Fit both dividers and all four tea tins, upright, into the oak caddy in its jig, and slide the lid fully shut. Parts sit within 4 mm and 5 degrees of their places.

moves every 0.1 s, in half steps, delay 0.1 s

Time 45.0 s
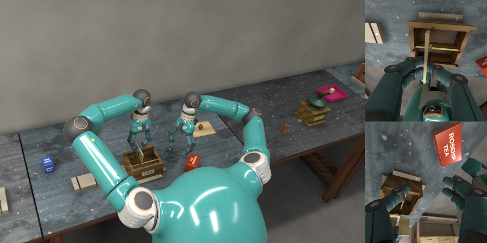C540 R534778530488595472582493443062t500460645i512539647m488539647e612745554 L490768515503598481589507546000t500508645i512491647m488491646e441709468

R569516520496472507500
R555522512496474507500
R538526505498478508500
R519526499498484506500
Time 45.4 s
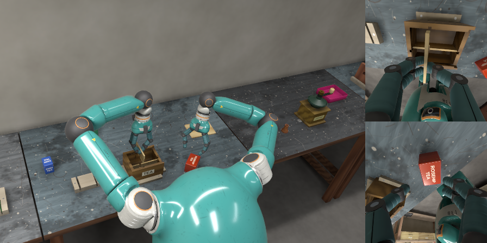C540 R550782534489593466592497461062t500460645i512539647m488539647e628747549 L491770515502598481589507546000t500508645i512491647m488491646e441710469

R506522495499490504500
R499512496
hold
hold
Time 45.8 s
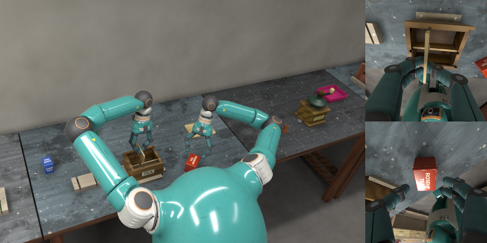C540 R552786533488593464595500469062t500460645i512539647m488539647e631749548 L491770515502598481589507546000t500508645i512491647m488491646e441710469

hold
L502508499501500498500
L503516497501502496500
L501520498
L500522500
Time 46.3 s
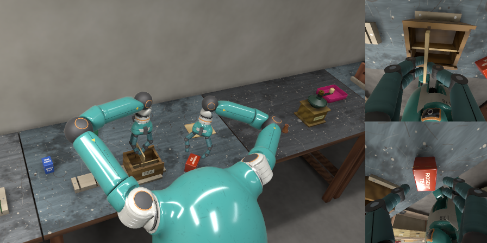C540 R552786533489593464595500469062t500460645i512539647m488539647e631749548 L491772515504598481589505545000t500508645i512491647m488491646e440711469

L500524500
L500526500
L500526500
L501522498
